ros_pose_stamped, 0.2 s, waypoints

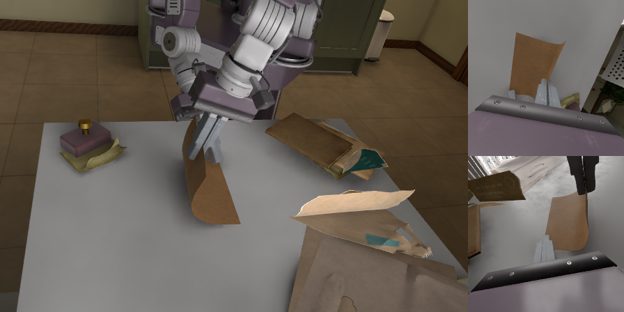R 426 216 18, 34 67 -66, 89 -46 0, 0. L 528 223 96, 23 -23 -94, 68 -66 33, 2. Camera 1051 522 559, -73 -31 -61, -49 86 16
right_pose: {position: {x: 0.4263, y: 0.2163, z: 0.0177}, orientation: {x: -0.778, y: -0.475, z: -0.351, w: 0.213}}
right_gripper: {position: 0.0000}
left_pose: {position: {x: 0.5276, y: 0.2229, z: 0.0963}, orientation: {x: 0.909, y: 0.382, z: 0.064, w: 0.153}}
left_gripper: {position: 0.0017}

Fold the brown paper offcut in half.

right_pose: {position: {x: 0.4261, y: 0.2163, z: 0.0149}, orientation: {x: -0.779, y: -0.476, z: -0.348, w: 0.212}}
right_gripper: {position: 0.0004}
left_pose: {position: {x: 0.5181, y: 0.2322, z: 0.0925}, orientation: {x: 0.892, y: 0.381, z: 0.091, w: 0.227}}
left_gripper: {position: 0.0000}
